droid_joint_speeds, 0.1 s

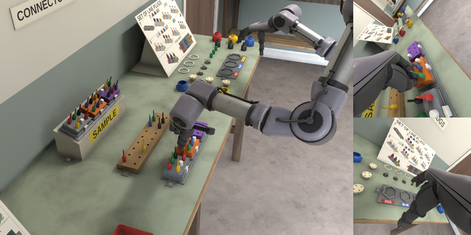R joints 0 -10 110 -11 -60 2, 514 -232 142, 23 0 -97, 97 -10 23, 96, tips 15 -12 123, 26 105 124, 5 106 125, -16 106 122, -40 102 103. L joints -2 38 94 68 -66 -73, 439 410 51, 19 9 -98, -42 91 0, 3, tips 15 -39 124, 21 -56 124, 5 -58 126, -12 -43 56, -28 -41 50. Torso joints 547. Base. Camera -78 1185 786, 47 -68 -56, -82 -57 0

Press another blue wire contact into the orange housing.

[0.00, 0.00, 0.00, 0.00, 0.00, 0.00, 0.00, 0.000, 0.000, 0.000, 0.000, 0.000, 0.000, 0.000, 0.000, 0.000, 0.000, 0.000, 0.000, 0.000, 0.000, 0.000, 0.01, -0.02, -0.03, -0.01, 0.00, -0.03, 0.98, 0.000, 0.016, -0.008, 0.000, 0.000, 0.000, 0.000, 0.000, 0.000, 0.000, 0.000, 0.000, 0.000, 0.000, 0.000, 0.000, 0.000, 0.000, 0.00]
